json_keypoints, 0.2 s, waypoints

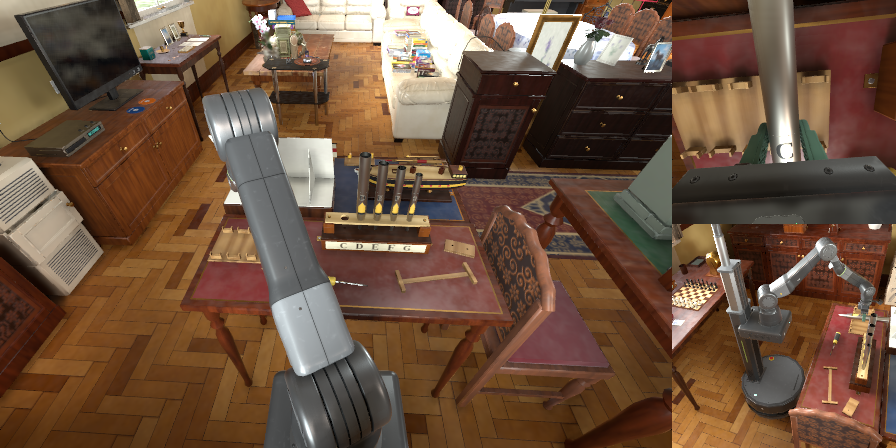R 651 211 91, 6 3 -100, -4 -100 -3, 37. Base. Head 0 43. Camera -84 2 796, 73 0 -68, 0 -100 0
{"arm": {"points": [644.1, 206.8, 211.2, 652.2, 239.0, 92.4, 649.7, 182.2, 90.4]}, "base": [0.0, 0.0, 0.000], "head": [0.000, 0.751]}

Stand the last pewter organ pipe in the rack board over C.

{"arm": {"points": [589.1, 130.2, 277.7, 640.8, 160.4, 173.2, 641.1, 140.8, 169.6]}, "base": [-0.3, 0.3, 0.000], "head": [-0.004, 0.751]}
